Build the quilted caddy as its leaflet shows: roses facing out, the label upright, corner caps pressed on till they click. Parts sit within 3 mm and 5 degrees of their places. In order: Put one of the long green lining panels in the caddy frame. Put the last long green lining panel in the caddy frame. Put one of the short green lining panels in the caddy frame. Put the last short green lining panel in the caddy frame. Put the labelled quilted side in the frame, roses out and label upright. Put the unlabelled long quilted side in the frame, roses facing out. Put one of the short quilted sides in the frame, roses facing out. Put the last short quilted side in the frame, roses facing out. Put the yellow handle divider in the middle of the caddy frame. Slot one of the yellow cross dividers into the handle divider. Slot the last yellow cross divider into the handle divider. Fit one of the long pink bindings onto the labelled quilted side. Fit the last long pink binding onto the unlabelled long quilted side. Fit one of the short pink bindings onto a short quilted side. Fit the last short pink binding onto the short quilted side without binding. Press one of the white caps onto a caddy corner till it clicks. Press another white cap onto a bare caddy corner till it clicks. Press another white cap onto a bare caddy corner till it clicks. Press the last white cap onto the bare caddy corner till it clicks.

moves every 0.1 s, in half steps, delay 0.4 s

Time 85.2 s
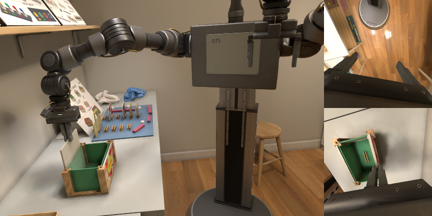C521 R404606447500600500400500495005e461515459 L582542426500600500591500459110e644463413

R500532500
hold
R502504499
hold
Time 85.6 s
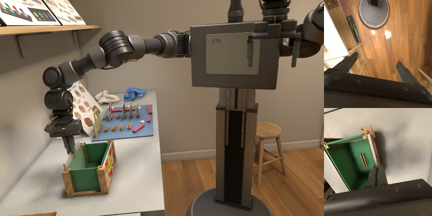C521 R404619447500600500400500495005e459524459 L581542426500600500591500459110e644463413

hold
R501500502500500500523
hold
hold
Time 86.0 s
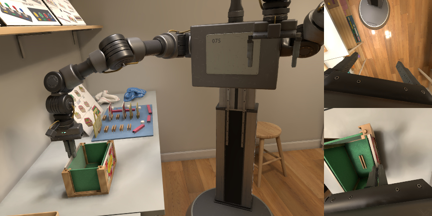C521 R404621447500600500400500495005e459525459 L582542426500600500591500459110e644463413

hold
R500498500
R500482500
R500464508
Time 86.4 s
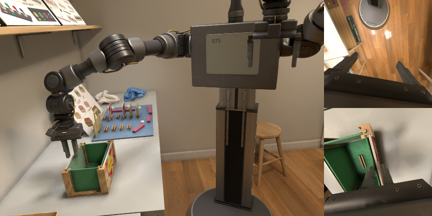C521 R404621447500600500400500495028e459525459 L582542426500600500591500459110e644463413

R501456533
R502460562
R502474593e501470504
R501486612
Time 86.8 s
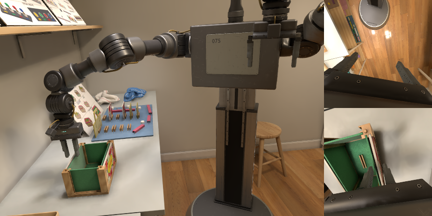C521 R404618447500600500400500495028e460523459 L581542426500600500591500459110e644463413

R500496624
R501496622
R501498622
R502498624
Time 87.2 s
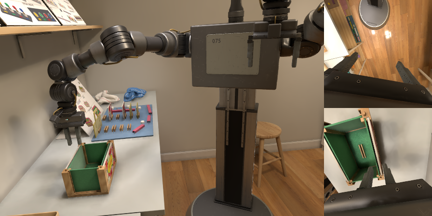C521 R404612463500600499400500495028e460517459 L582542426500600500591500459110e644463413

R501498622
R502496624
R501496626502500499500e450486555
R502498624e445480566
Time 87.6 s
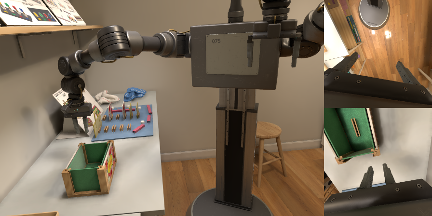C521 R404612487500600499400499495028e455518463 L582542426500600500591500459110e644463413

R502498624e445482573
R502496624
R502496624
R501496620
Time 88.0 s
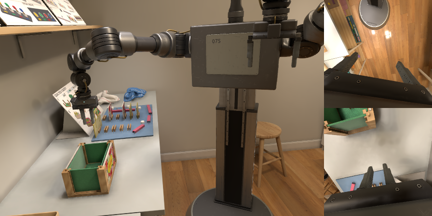C521 R405611511500600500400500495028e445516474 L581542426500600500591500459110e644463413

R501496622e454492591
R502496624e456486601
R502498624e461488603
R502498626
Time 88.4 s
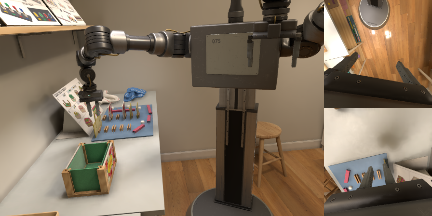C521 R405611535500600500400500495028e435517489 L582542426500600500591500459110e644463413

R502498624
R502496624
R501496622e484500612
R502496624e492494616
